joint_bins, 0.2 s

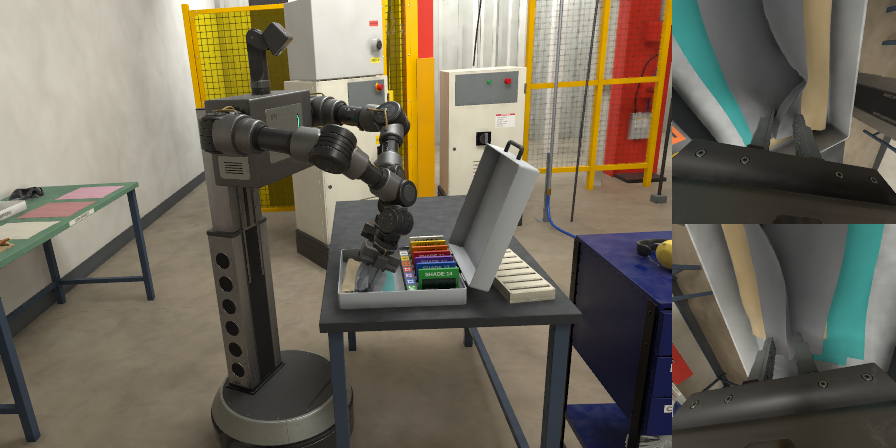R joints 88 5 -133 70 -68 30 35, 483 -194 37, -41 -17 -90, 79 44 -44, 26. L joints 90 -11 -132 76 -46 30 89, 427 -21 37, -36 -3 -93, -93 5 36, 27. Torso joints 793. Base. Camera 1057 -1415 662, -45 84 -31, 89 46 -6

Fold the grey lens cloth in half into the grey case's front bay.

128 128 128 127 128 129 128 53 126 129 132 126 122 126 124 53 127 128 128 128
